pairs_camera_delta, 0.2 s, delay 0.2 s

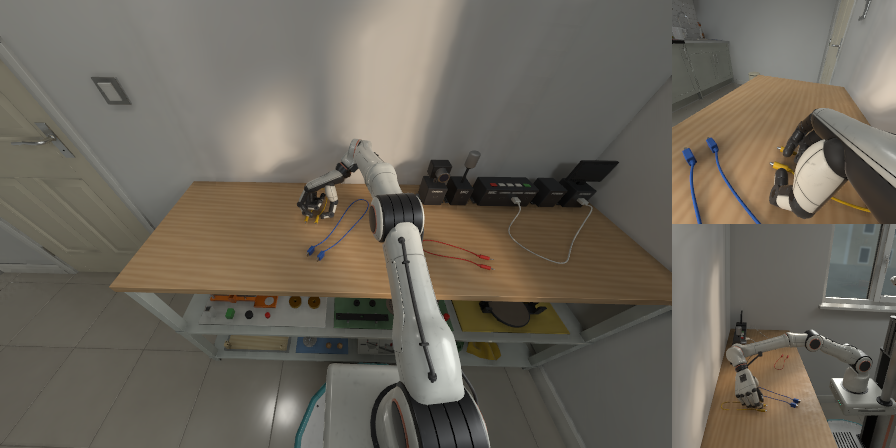R -74 -21 871, -11 96 26, -99 -12 2, 11, tips 24 43 155, 25 90 156, 9 61 106, -14 57 94, -30 55 85. Base. Camera 614, 0 -71 -71

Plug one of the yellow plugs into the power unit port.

position x=+13 y=+12 z=+2 rotation rx=-0.2 ry=-1.3 rz=-0.7 grip=+1 index index_x=+0 index_y=+0 index_z=+0 middle middle_x=+0 middle_y=+0 middle_z=+0 little little_x=+0 little_y=+0 little_z=+0 | base forward=+0 left=+0 turn_left=+0.0
